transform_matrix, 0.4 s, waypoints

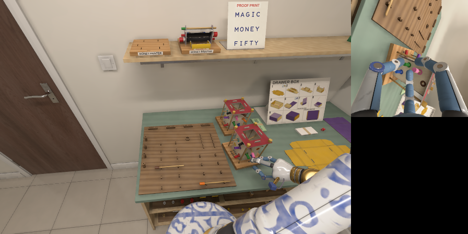R 374 -234 931, 66 47 -59, 68 -5 73, 26, tips 0 -21 147, 18 11 147, -18 10 147. Base. Head -2 43. Camera 22 148 1563, 73 -2 -68, -3 -100 0
matrix: -0.318 0.683 0.657 0.374 0.880 -0.046 0.473 -0.234 0.353 0.729 -0.587 0.931; gripper: 0.026; thumb: 0.000 -0.021 0.147; index: 0.018 0.011 0.147; middle: -0.018 0.010 0.147
base: 0.000 0.000 0.000
head: -0.029 0.753

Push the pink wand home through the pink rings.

matrix: -0.298 0.641 0.707 0.385 0.896 -0.068 0.439 -0.221 0.330 0.765 -0.554 0.934; gripper: 0.027
head: -0.030 0.753
